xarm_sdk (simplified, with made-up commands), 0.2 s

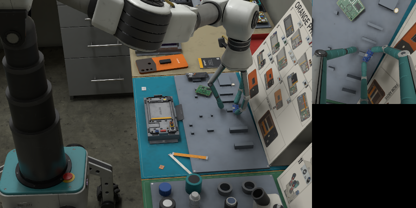R 614 -159 17, 0 0 -100, 99 -12 0, 43, tips 0 -28 199, 24 14 200, -24 14 200. Base. Camera 343 -1325 958, 3 78 -62, 100 -5 0
arm.set_servo_cartesian([614.1, -159.0, 16.8, -179.9, 0.1, 83.0])
arm.set_gripper_position(210)
arm.move_thumb(0.0, -28.1, 199.2)
arm.move_index(24.0, 14.2, 199.6)
arm.move_middle(-24.2, 14.3, 199.6)
base.move(0.0, 0.0, 0.0)

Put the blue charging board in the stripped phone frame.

arm.set_servo_cartesian([614.2, -159.1, 16.9, -179.9, 0.1, 83.0])
arm.set_gripper_position(163)
arm.move_thumb(0.0, -20.6, 199.1)
arm.move_index(20.0, 11.2, 199.6)
arm.move_middle(-20.2, 11.3, 199.6)
